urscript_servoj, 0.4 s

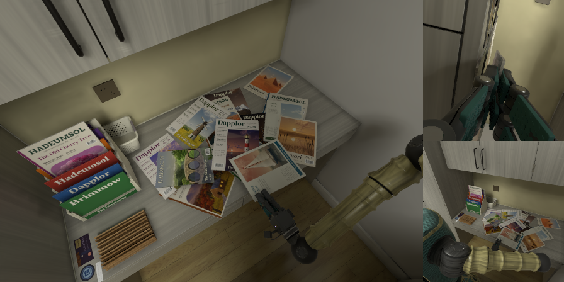R joints 60 50 52 122 -57 93 37, 560 -203 28, 100 7 1, -1 -7 100, 3. Torso joints 725. Base. Camera 340 66 909, 52 -20 -83, -46 -89 -7
servoj([1.0405, 0.8797, 0.9013, 2.1257, -1.0007, 1.6298, 0.6457])
rq_move(249)
set_torso([0.725])
set_base([0.000, 0.000, 0.0000])

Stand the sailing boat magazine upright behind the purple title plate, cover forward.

servoj([1.0976, 1.0454, 0.9223, 2.2711, -1.0694, 1.5276, 0.9536])
rq_move(254)
set_torso([0.724])
set_base([0.000, 0.000, -0.0002])
